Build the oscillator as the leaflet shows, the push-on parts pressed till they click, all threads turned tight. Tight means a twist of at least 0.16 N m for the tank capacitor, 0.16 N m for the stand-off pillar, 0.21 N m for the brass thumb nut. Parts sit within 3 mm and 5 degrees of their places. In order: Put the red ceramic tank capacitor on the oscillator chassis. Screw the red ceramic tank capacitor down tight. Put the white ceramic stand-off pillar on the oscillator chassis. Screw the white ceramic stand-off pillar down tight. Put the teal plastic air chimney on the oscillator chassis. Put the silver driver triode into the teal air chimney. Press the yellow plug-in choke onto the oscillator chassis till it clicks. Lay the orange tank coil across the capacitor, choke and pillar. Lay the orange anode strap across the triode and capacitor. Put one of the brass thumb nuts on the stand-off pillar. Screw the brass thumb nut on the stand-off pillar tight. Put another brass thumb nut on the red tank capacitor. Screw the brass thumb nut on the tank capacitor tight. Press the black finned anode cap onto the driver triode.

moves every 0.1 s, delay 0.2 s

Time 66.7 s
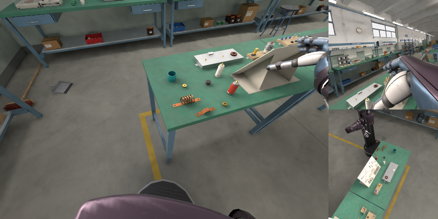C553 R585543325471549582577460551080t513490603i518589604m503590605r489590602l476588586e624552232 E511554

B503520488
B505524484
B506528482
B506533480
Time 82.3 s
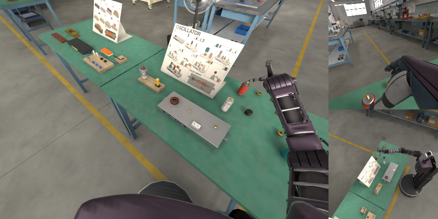C553 R625601370488567574599499517060t513489603i513588604m505537563r491534556l482533550e604587267 E511554

hold
hold
hold
hold
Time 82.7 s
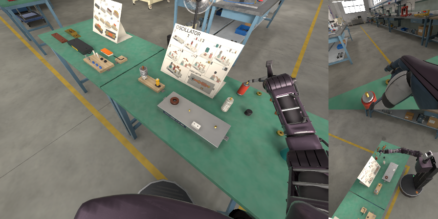C553 R625601370488567573599500516060t513489603i513588604m505537563r491534556l482533550e604587268 E511554

hold
R498498499
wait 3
R498506498t500508501i500492501
R498514498t500512501i500488501
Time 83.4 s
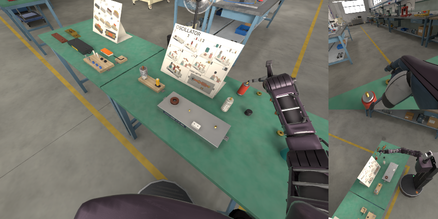C553 R624601370488567573599500516060t513489603i513588604m505537563r491534556l482533550e604587268 E511554

R498520498t500515501i500488500
R499522498t500505500
R499522500t500505500i500499499
R499517501t500506500i500497500
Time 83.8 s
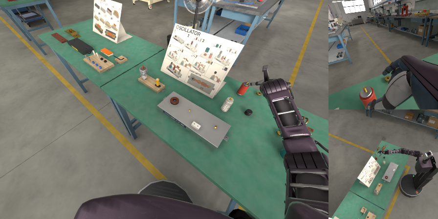C553 R624607370488567573599500516040t513503605i513574606m505537563r491534556l482533550e603590267 E511554

R499510501t500513500i500490500m500500498r500500498l500500498
R498503500t500503500i500495500m500500499r501500500l500500499
Rt500497500i500503500m500500501r500500501
Rm500500501r500500501l500500501
